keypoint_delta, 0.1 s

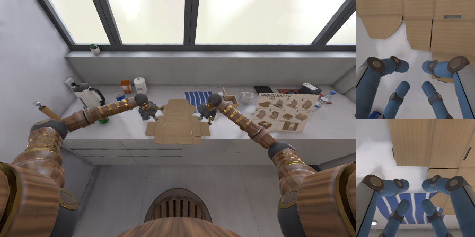R 215 748 624, 0 93 37, -70 -26 66, 40, tips 0 -30 179, 29 0 179, 0 29 179, -30 0 179. L -217 749 627, 1 93 37, 70 26 -66, 40, tips 0 30 179, 30 0 179, 0 -30 179, -31 0 179. Base. Head 0 52. Camera 826, 0 79 62, 100 0 0

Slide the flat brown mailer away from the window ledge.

R508519511494498506505502495t500503500i495500500m500495500r504500500 L494518511494498506505502495t500496500i495500500m500505500r506500500 B500500500
